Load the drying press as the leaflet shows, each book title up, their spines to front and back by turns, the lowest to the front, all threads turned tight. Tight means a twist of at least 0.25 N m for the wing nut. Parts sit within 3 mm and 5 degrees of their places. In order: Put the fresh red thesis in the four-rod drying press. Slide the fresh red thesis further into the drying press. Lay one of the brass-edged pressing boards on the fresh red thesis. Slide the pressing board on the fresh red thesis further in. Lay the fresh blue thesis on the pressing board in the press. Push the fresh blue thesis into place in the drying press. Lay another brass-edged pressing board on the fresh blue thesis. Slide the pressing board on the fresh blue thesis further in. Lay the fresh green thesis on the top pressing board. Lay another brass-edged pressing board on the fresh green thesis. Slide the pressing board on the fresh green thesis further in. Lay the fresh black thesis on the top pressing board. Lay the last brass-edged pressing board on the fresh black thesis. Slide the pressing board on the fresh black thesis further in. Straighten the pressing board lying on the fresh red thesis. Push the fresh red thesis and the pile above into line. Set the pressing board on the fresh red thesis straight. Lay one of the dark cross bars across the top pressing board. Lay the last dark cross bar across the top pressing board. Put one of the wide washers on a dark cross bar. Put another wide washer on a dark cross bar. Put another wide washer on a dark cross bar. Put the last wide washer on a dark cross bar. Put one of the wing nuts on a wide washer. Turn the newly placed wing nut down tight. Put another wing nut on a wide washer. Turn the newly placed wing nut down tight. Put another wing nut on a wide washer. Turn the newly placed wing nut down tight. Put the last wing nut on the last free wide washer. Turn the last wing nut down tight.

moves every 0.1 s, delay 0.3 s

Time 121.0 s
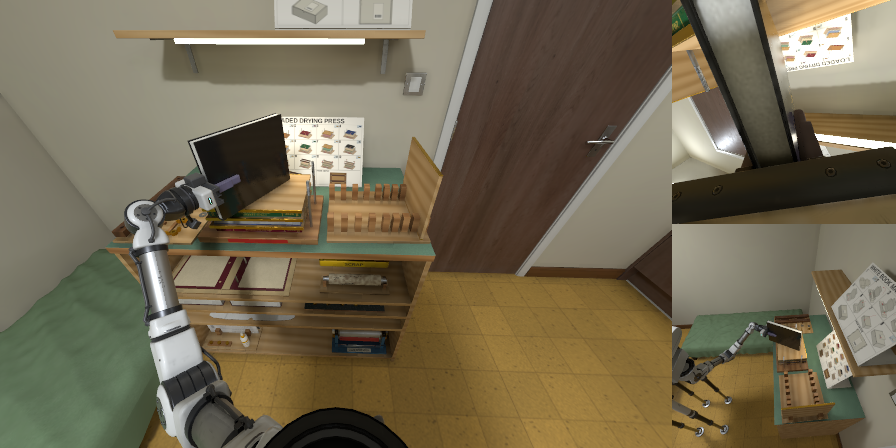C539 R430576401552502585415501552024e434627286 E500539

R501500499
R501502499
R500502500
R500503500
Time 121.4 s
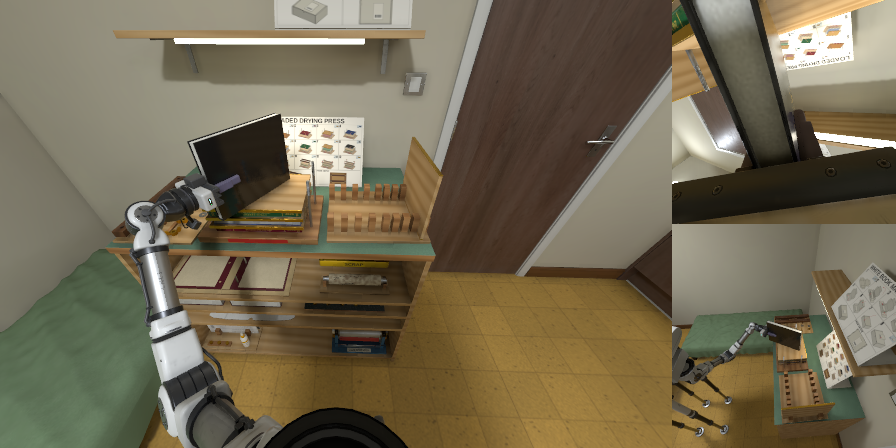C539 R429576401552500585415501552024e435627286 E500539

R500503499
R501504499
R501506500
R500499500502500498500
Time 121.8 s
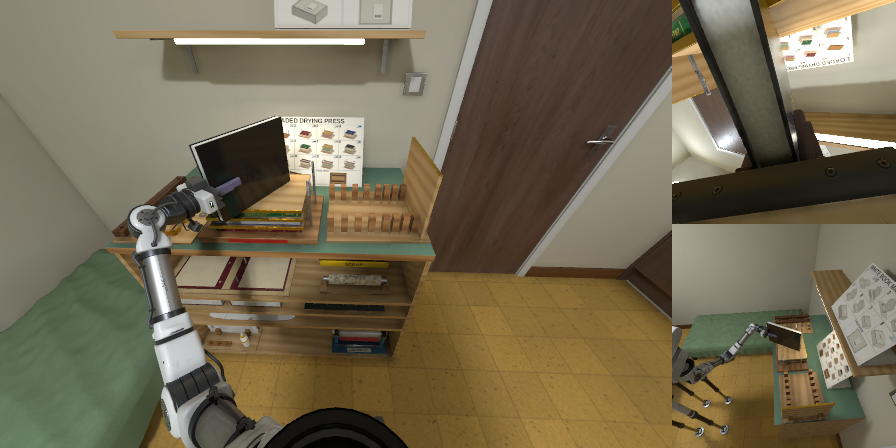C539 R429578401552500585415501552024e435628286 E500539

R500499501501500498500
hold
hold
hold
